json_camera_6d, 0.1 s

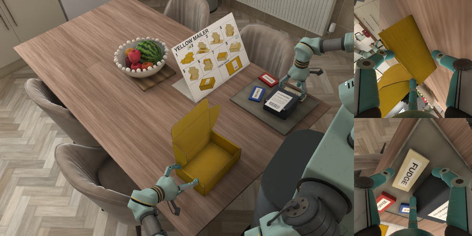R 565 -133 1469, 6 69 72, -65 57 -50, 90, tips 0 -53 147, 46 27 147, -46 27 146. L 32 242 1200, 64 -17 75, -27 86 43, 88, tips 0 52 146, 45 -26 146, -45 -26 146. Base. Camera 1127, -9 -65 -75
{"right": {"position": [0.565, -0.133, 1.469], "rotation": [0.759, 0.438, -0.481, -0.649, 0.572, -0.502], "gripper": 0.090, "thumb": [0.000, -0.053, 0.147], "index": [0.046, 0.027, 0.147], "middle": [-0.046, 0.027, 0.146]}, "left": {"position": [0.032, 0.242, 1.200], "rotation": [0.720, 0.477, -0.504, -0.270, 0.861, 0.430], "gripper": 0.088, "thumb": [0.000, 0.052, 0.146], "index": [0.045, -0.026, 0.146], "middle": [-0.045, -0.026, 0.146]}, "base": [0.000, 0.000, 0.000]}

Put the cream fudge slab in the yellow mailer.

{"right": {"position": [0.564, -0.133, 1.470], "rotation": [0.759, 0.442, -0.478, -0.649, 0.575, -0.498], "gripper": 0.090, "thumb": [0.000, -0.053, 0.147], "index": [0.046, 0.027, 0.147], "middle": [-0.046, 0.026, 0.147]}, "left": {"position": [0.033, 0.256, 1.212], "rotation": [0.721, 0.477, -0.503, -0.294, 0.867, 0.402], "gripper": 0.073, "thumb": [0.000, 0.052, 0.146], "index": [0.038, -0.001, 0.144], "middle": [-0.044, -0.008, 0.146]}, "base": [0.000, 0.000, 0.000]}
